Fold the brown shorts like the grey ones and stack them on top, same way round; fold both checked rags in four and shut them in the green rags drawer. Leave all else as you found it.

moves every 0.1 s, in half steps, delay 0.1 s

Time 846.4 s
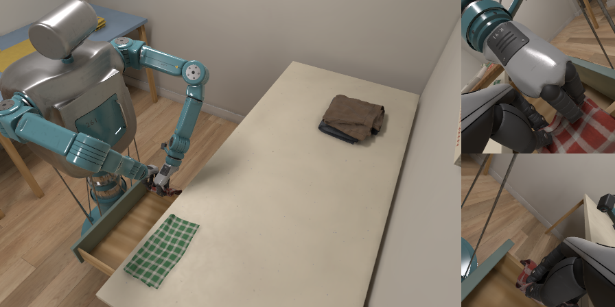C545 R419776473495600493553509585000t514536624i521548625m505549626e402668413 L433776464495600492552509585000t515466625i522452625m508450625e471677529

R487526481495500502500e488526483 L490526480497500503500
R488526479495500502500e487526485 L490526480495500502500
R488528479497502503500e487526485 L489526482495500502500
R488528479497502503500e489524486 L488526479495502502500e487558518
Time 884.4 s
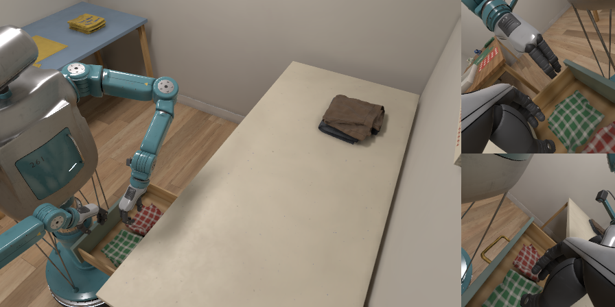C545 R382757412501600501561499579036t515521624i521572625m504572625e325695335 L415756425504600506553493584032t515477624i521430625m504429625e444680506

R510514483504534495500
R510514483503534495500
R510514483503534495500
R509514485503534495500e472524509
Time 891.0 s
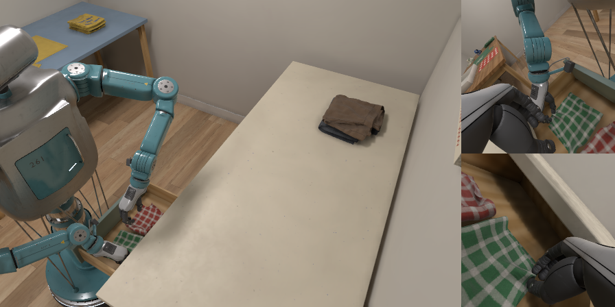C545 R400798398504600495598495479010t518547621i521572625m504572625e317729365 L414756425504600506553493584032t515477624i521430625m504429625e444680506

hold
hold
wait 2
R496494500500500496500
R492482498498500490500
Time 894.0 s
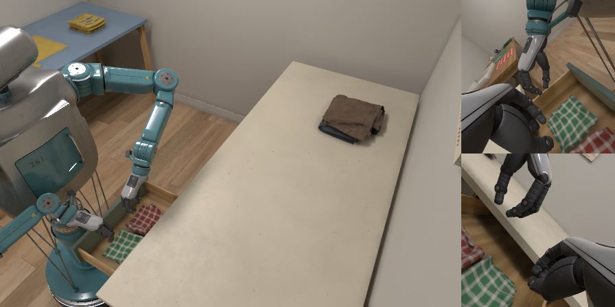C545 R389766409524597493593475472009t519548621i521572625m504572625e304730366 L413755436499600493541507591019t515471624i521437626m504437626e441681522

L488500574478474510500t500496500i500506500m500506500e438516619
L489500572479476508500t500496500i500506500m500506500e435502607
L487502558481480507500t500496500i500506500m500506500e443498581
L484506543483484503500t500496500i500506500m500506500e448502560
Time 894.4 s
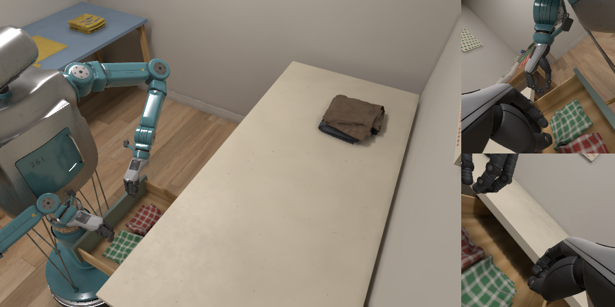C545 R389766409524597493593475472009t519548621i521572625m504572625e304730366 L410755452495597475521525594006t515465624i521444626m504445626e426684551

L481510537485486504500t500496500i500505499e450506552
L479510532486488502500t500496500i500504499e451508544
L477512527487490500500t500495500e453514535
L478512523487490500500t500495500
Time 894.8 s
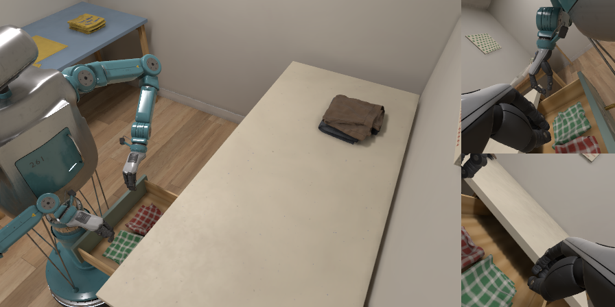C545 R389766409524597493593475472009t519548621i521572625m504572625e304730366 L406756458497594465513535593000t515462624i521449625m504449626e418685558

L478514523488490501500t500498499m500501499
L475516526486490502500t501489496i499508497m500504498
L469518530484490501500t501494498i499505499m500502499
L465520532482488501500t500497499i500503499e451508526
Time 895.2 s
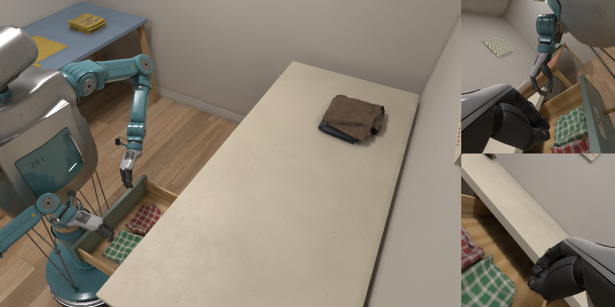C545 R389766409524597493593475472009t519548621i521572625m504572625e304730366 L400759463499589454505546589000t515458624i521449625m504451625e405688566

L463522538478484501500i500503499e459506518
L457526542475482502500t501497499e468508512
L454532543473480501500e468520507
L457538535472480498500t501496499i500499500e465538499
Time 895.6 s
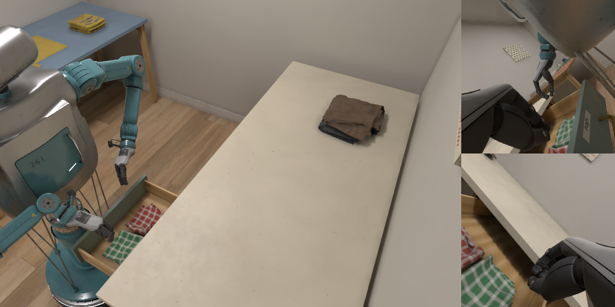C545 R389766409524597493593475472009t519548621i521572625m504572625e304730366 L392764471506579439494561579000t514461624i521452625m504451625e397691569

L465546523472480498500m500499500e461556489
L473558510473480496500e461574475
L481568498476482495500t501496499e460586462
L487570490476482495500e464588448
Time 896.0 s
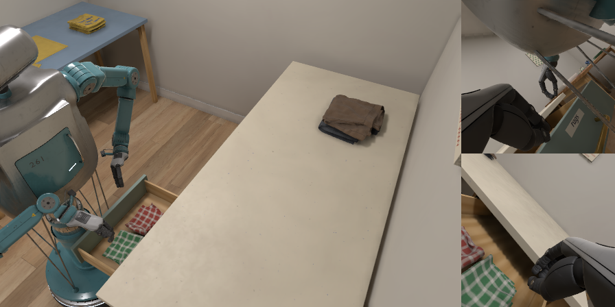C545 R389766409523597493593476472009t519548621i521572625m504572625e304730366 L386776473517565426486576564000t514461625i521452625m504450625e389705564

L495560487480484495500m500501500e479574446
L507542485488490497500e496550456
L511524490e505524476
L509510495500498500500t501497499
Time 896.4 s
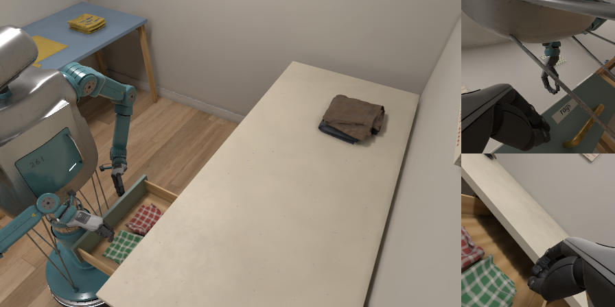C545 R389766409524597493593475472009t519548621i521572625m504572625e304730366 L387784471525557422483582554000t514461625i521452625m504451625e386716556

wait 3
Lt501496498
hold
hold
L506500496
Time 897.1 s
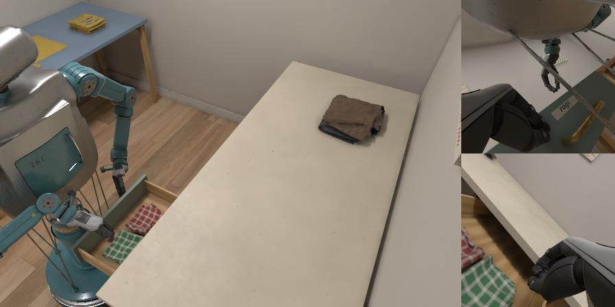C545 R389766409524597493593475472009t519548621i521572625m504572625e304730366 L388785470525557422482582554000t514461624i521452625m504451625e387717555

L512500492i501498500
L522500486500498500500t500496499i501498500
L533502480500494500500
L543504474500492500500
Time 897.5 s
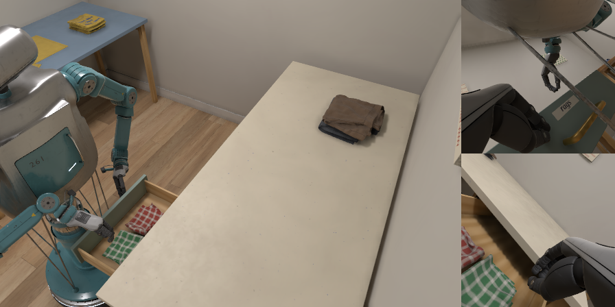C545 R389765409524597493593475472009t519548621i521572625m504572625e304730366 L389785469525557422482582554000t514462624i522452625m504455623e387718554

L546504473502490501500i500498500
L545504474502488501500i500498500
L545504474500488500500
L548504473500490500500
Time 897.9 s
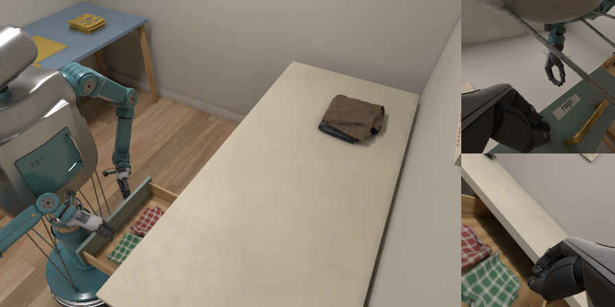C545 R389766409524597493593475472009t519548621i521572625m504572625e304730366 L395785465530557424479582553000t514462624i521452625m504455623e387719553

L548504473502490501500
L547502475502488501500
L547502475500488500500
L547502475499488502500
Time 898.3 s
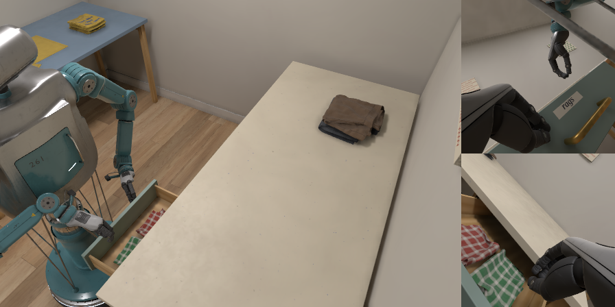C545 R389766409524597493593475472009t519548621i521572625m504572625e304730366 L402785461536557427475582551000t514462624i521452625m504455623e387721550

L547502475499488502500m500496502
L547502475502488501500
L547502475502488501500
L547502475500488500500
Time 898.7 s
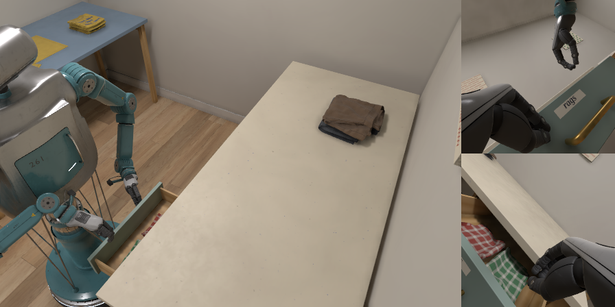C545 R389765409524597493593475472009t519548621i521572625m504572625e304730366 L409785457542557430471582549000t514462624i521452625m505455623e387723548

L547504475500488500500
L547502475500488500500
L547502475501488503500
L547502475501488503500
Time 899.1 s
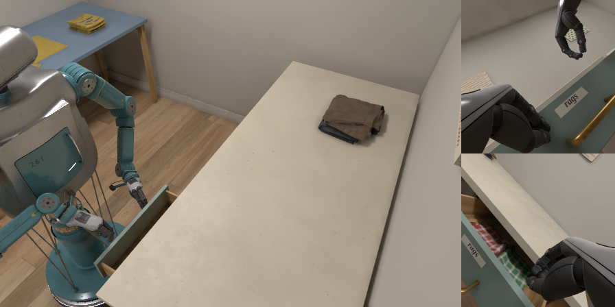C545 R389766409524597493593475472009t519548621i521572625m504572625e304730366 L415785453547557432468582547000t514462624i521452625m505455623e387725545

L547502475500488500500m499495502
L546502477500488500500
L547502475500486500500t501496498
L548502476502486501500
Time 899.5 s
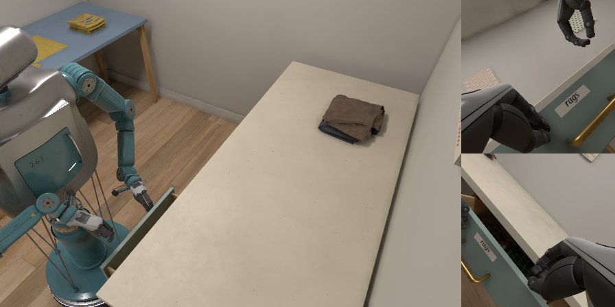C545 R389766409524597493593475472009t519548621i521572625m504572625e304730366 L422785448553557437463582544000t514462624i521452625m505456622e386729540

L548502478502488501500
L548502478500488500500e497514474
L548502478499488502500
L541502482499490502500
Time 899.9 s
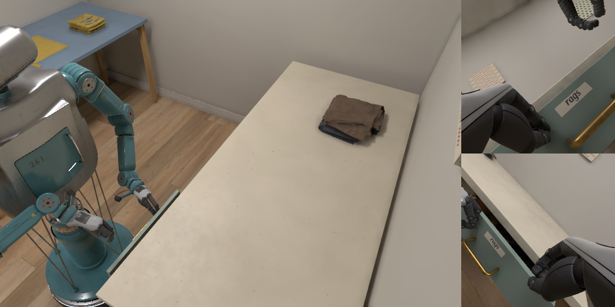C545 R389766409524597493593475472009t519548621i521572625m504572625e304730366 L428785444558557441460582541000t515463624i521453625m505456622e385731537

L535502487500492500500
L526500492
hold
hold
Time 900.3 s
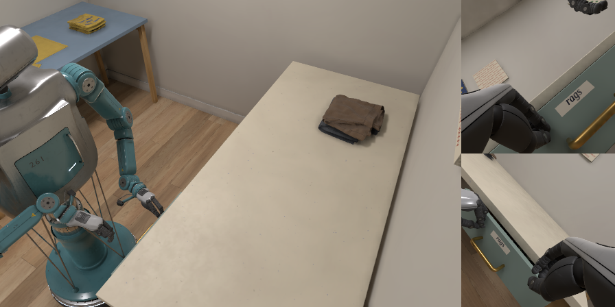C545 R389766409524597493593475472009t519548621i521572625m504572625e304730366 L432785442560557444458582539000t515463624i521453625m505457622e384732533

Lt500495499
hold
L520502496
L522502495
L526502492
L527500490
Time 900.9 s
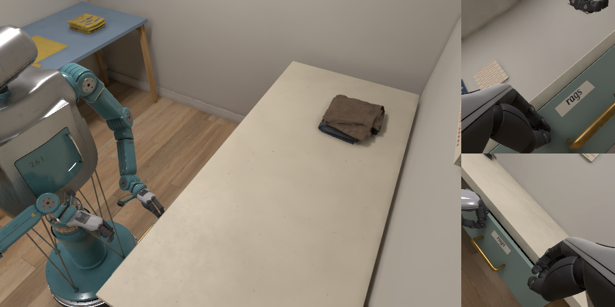C545 R389765409524597493593475472009t519548621i521572625m504572625e304730366 L433785442561557444458582538000t515463624i521453625m505457622e384732533

L529500489
L529500489
L526502492
L523502493
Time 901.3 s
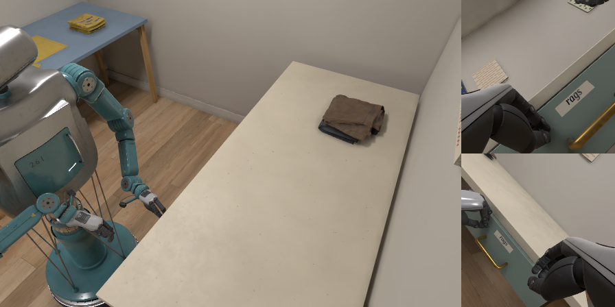C545 R389766409524597493593475472009t519548621i521572625m504572625e304730366 L436785440561557444458582539000t515463624i521453624m505457622e386733531

hold
hold
hold
L520500496
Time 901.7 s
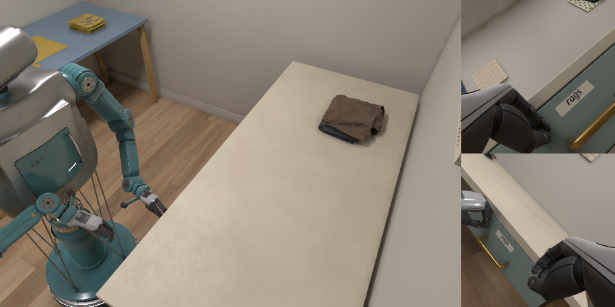C545 R389766409524597493593475472009t519548621i521572625m504572625e304730366 L436785440561557444458582538000t515463624i521453624m505457622e386733531

L523500493
hold
hold
L517502497
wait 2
L520502494
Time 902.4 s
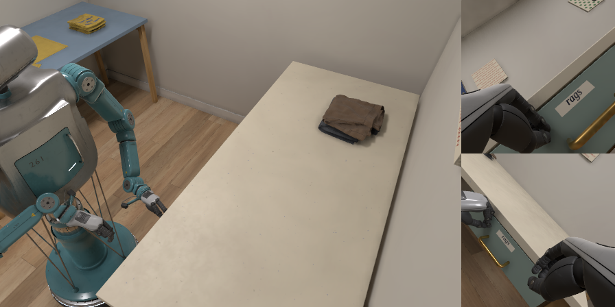C545 R389765409524597493593475472009t519548621i521572625m504572625e304730366 L437785439561557444458582538000t515463624i521453624m505457621e387733530

L523502493t501496498
L523502493
L523502493m499492504
Lt500495499
hold
L520502496
R501496494 L504502506
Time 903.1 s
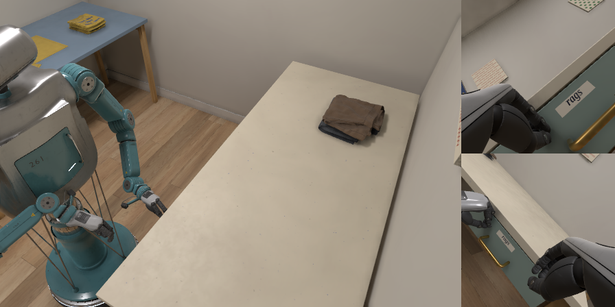C545 R389765409524597493593475472009t519548621i521572625m504572625e304730366 L437785439561557444458582538000t515464624i521454624m505458621e387733530

R500492491 L485500517
R499488488 L469498525
R496488489 L460496525
L473498516
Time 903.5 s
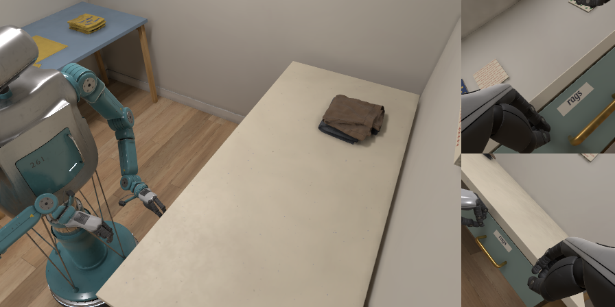C545 R389763406524597493593475472009t519548621i521572625m504572625e303729364 L432784443561557445458582538000t514462624i521453625m504450625e384732535

L490500507
Lm500501500
L500500500
hold
hold
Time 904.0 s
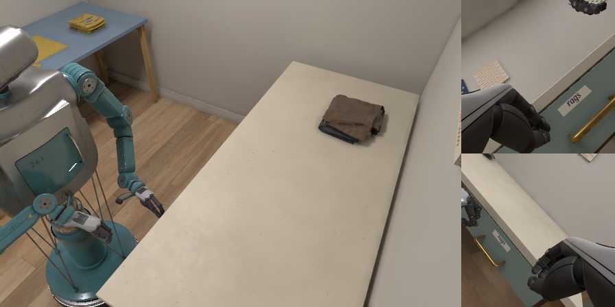C545 R388763406524597493593475472009t519548621i521572625m504572625e303729364 L431784444561557445458582538000t514462624i521452625m504451625e384731535

R500496496t497475503i500498500m500498500 L499494506503498503500t501502500i501492502m500495501
R497494492499502502500t497472503i500503500m500503500 L498486514506498507500t500521503i502473505m500474505
R495490487t497469502i500509500m500509500 L494480522507500508500t500544501i504451502m500457504
R496488485501502503500t499475500i500515500m500515500 L494472528509498509500t501545499i501453499m501451499
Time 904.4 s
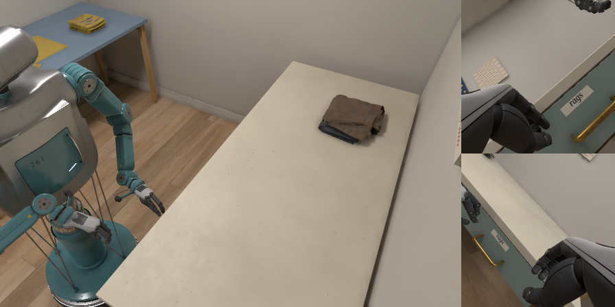C545 R388762405523597493593476471031t516527624i521573625m504573625e303729363 L430782446559560447455580540020t514472626i523438628m503436628e383730538

R496486480501504503500t499478500i500517500m500517500e501490483 L495470531510498511500t501532496i498470496
R496486480t500480500i500518500m500518500 L495470531510498511500t501516496i497482495
R495486482t500484500i500517500m500518500 L495470531510498511500t500506498m500494498
R495488482501502503500t500486499i500512499m500515500 L495468531508498510500e488470541
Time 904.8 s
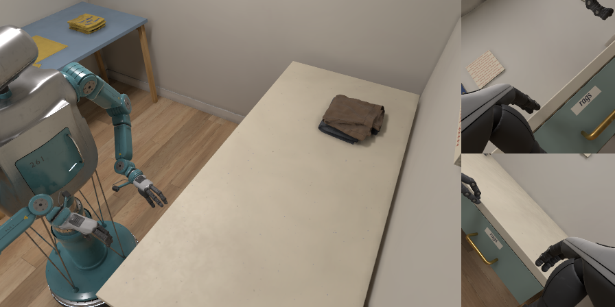C545 R387759401522597493592477469085t515498625i521598626m504597625e302727360 L429776454554570453447571546096t515513623i521399626m504395626e381723550

R495486482501504503500t500490499i500508499 L495468531508498510500
R495486482 L496470529510498511500
R495488482500502500500 L498470528510498511500
R497490483499504502500 L503472526510498511500t500499501i500497499
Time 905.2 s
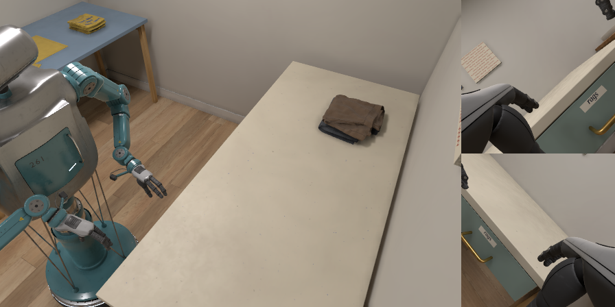C545 R386756397520598493592478467096t515488623i521605624m504606625e301725357 L427769460548578459441563550096t515513623i521397625m504394625e380716557

R496490485 L510474522510496511500
R497492488502502501500 L514474517509494513500
R496492485 L517474516509494513500
R496492485501502503500 L517474516509494513500
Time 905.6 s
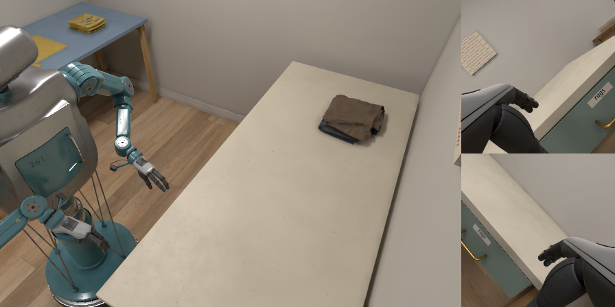C545 R385755394519598493592479465096t515488623i521605624m504606625e300724356 L429765464542584465434555552096t515512623i521396625m504394625e383712561

R495494487 L518474517509494513500
R497494488 L518474517509494513500
R495494487 L518474517510494511500
R495492487500502500500 L517476516509494513500
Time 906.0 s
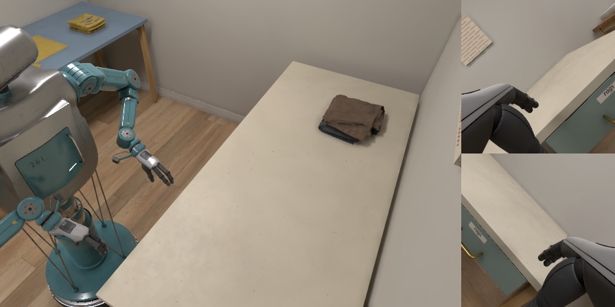C545 R384753391518598493592481465096t515488623i521605624m504606625e299721353 L433759469534590474427543553096t515512623i521396625m504394625e393703564

R495492487501502503500 L517476516511494514500
R495494487 L518476517511496514500
R498494486 L519474516509496513500
R497494488500502500500 L517476515509494513500
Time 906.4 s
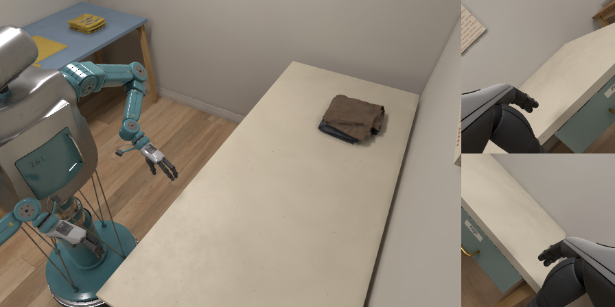C545 R383752388517598493591482464096t515488623i521605624m504606625e298720352 L436754472527595481422533553096t515512623i521396625m504394625e400698565

R496494489 L514480513508494510500
R497496492 L508486510506496507500
L504492506
L502496501502500501500
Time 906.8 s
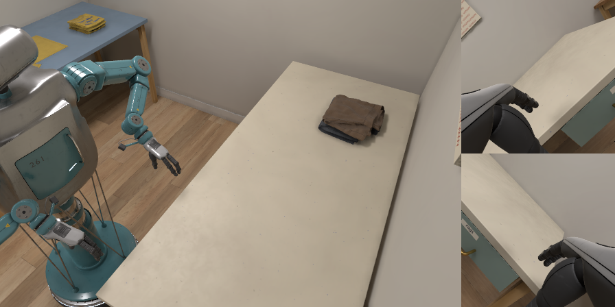C545 R383751386517598493591482463096t515488623i521605624m504606625e297718350 L438751475521597487418524552096t515512623i521396625m504394625e405690565

hold
L500500500
hold
hold
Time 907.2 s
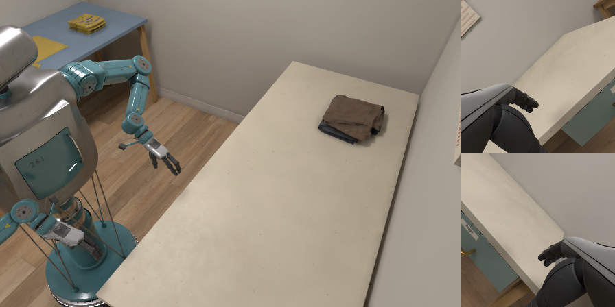C545 R383751386517598493591482463096t515488623i521605624m504606625e297718350 L438750475520597487418524552096t515512623i521396625m504394625e406690565

hold
hold
hold
hold
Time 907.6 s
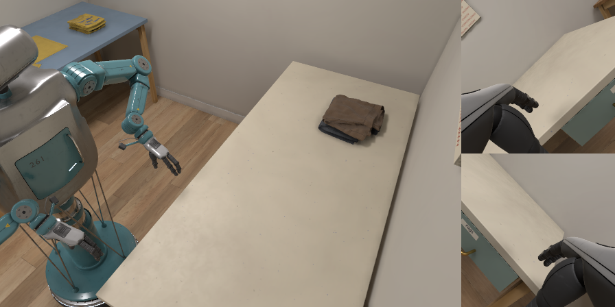C545 R383751386517598493591482463096t515488623i521605624m504606625e297718350 L438750475520597487418524552096t515512623i521396625m504394625e406690565

hold
hold
hold
hold
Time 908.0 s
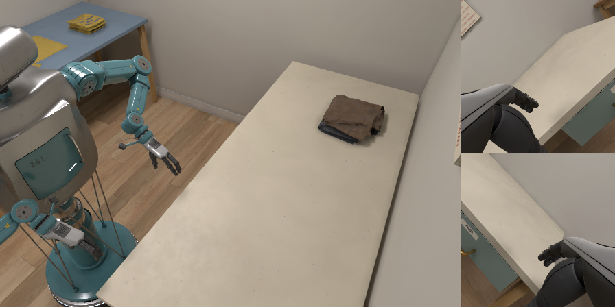C545 R383751386517598493591482463096t515488623i521605624m504606625e297718350 L438750475520597487418524552096t515512623i521396625m504394625e406690565

done
